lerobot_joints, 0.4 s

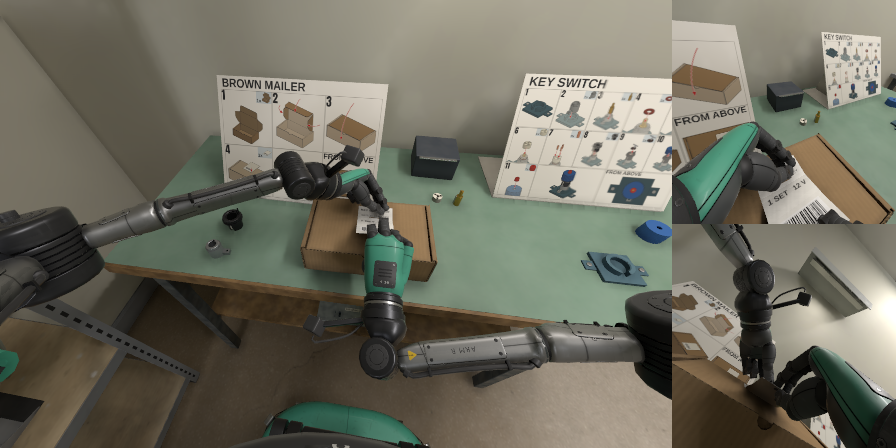R joints 62 29 -111 116 -52 -101 104, 447 -13 914, 89 1 -46, 46 1 89, 0, tips 15 40 123, 23 51 125, 6 52 124, -10 43 56, -22 41 51. L joints 63 41 -73 101 58 -37 64, 530 -19 900, -11 -64 -76, -98 17 0, 0, tips 15 -42 124, 24 -50 126, 6 -50 125, -10 -41 61, -21 -40 55. Torso joints 261. Base. Head 9 43. Camera 127 12 1311, 64 11 -76, 15 -99 -2
{"right_j1.pos": 62.0, "right_j2.pos": 29.0, "right_j3.pos": -110.8, "right_j4.pos": 116.2, "right_j5.pos": -52.4, "right_j6.pos": -101.4, "right_j7.pos": 104.4, "right_grip.pos": 0, "right_thumb_x.pos": 14.9, "right_thumb_y.pos": 39.6, "right_thumb_z.pos": 122.9, "right_index_x.pos": 23.4, "right_index_y.pos": 51.3, "right_index_z.pos": 124.5, "right_middle_x.pos": 5.6, "right_middle_y.pos": 52.0, "right_middle_z.pos": 123.8, "right_ring_x.pos": -10.3, "right_ring_y.pos": 43.0, "right_ring_z.pos": 56.1, "right_little_x.pos": -21.9, "right_little_y.pos": 41.4, "right_little_z.pos": 50.8, "left_j1.pos": 63.1, "left_j2.pos": 41.0, "left_j3.pos": -72.9, "left_j4.pos": 100.6, "left_j5.pos": 57.6, "left_j6.pos": -36.7, "left_j7.pos": 63.7, "left_grip.pos": 0, "left_thumb_x.pos": 14.8, "left_thumb_y.pos": -41.8, "left_thumb_z.pos": 124.1, "left_index_x.pos": 23.6, "left_index_y.pos": -50.5, "left_index_z.pos": 125.7, "left_middle_x.pos": 6.1, "left_middle_y.pos": -49.9, "left_middle_z.pos": 124.9, "left_ring_x.pos": -9.5, "left_ring_y.pos": -41.4, "left_ring_z.pos": 60.6, "left_little_x.pos": -21.5, "left_little_y.pos": -40.1, "left_little_z.pos": 54.8, "t1.pos": 260.9, "forward.pos": 0.0, "left.pos": 0.0, "turn_left.pos": 0.0, "pan.pos": 8.5, "tilt.pos": 43.5}

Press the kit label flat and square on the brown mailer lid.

{"right_j1.pos": 62.0, "right_j2.pos": 29.0, "right_j3.pos": -110.7, "right_j4.pos": 116.2, "right_j5.pos": -52.3, "right_j6.pos": -101.3, "right_j7.pos": 104.4, "right_grip.pos": 0, "right_thumb_x.pos": 14.9, "right_thumb_y.pos": 42.6, "right_thumb_z.pos": 123.0, "right_index_x.pos": 23.4, "right_index_y.pos": 49.3, "right_index_z.pos": 124.5, "right_middle_x.pos": 5.6, "right_middle_y.pos": 50.9, "right_middle_z.pos": 123.8, "right_ring_x.pos": -10.4, "right_ring_y.pos": 43.3, "right_ring_z.pos": 56.0, "right_little_x.pos": -21.3, "right_little_y.pos": 40.9, "right_little_z.pos": 51.6, "left_j1.pos": 62.8, "left_j2.pos": 40.9, "left_j3.pos": -73.0, "left_j4.pos": 100.2, "left_j5.pos": 57.5, "left_j6.pos": -36.4, "left_j7.pos": 63.5, "left_grip.pos": 0, "left_thumb_x.pos": 15.8, "left_thumb_y.pos": -44.9, "left_thumb_z.pos": 122.9, "left_index_x.pos": 23.1, "left_index_y.pos": -48.7, "left_index_z.pos": 125.1, "left_middle_x.pos": 5.9, "left_middle_y.pos": -49.0, "left_middle_z.pos": 124.7, "left_ring_x.pos": -9.6, "left_ring_y.pos": -41.6, "left_ring_z.pos": 60.6, "left_little_x.pos": -21.2, "left_little_y.pos": -40.1, "left_little_z.pos": 54.8, "t1.pos": 260.8, "forward.pos": 0.0, "left.pos": 0.1, "turn_left.pos": 0.0, "pan.pos": 8.4, "tilt.pos": 43.5}
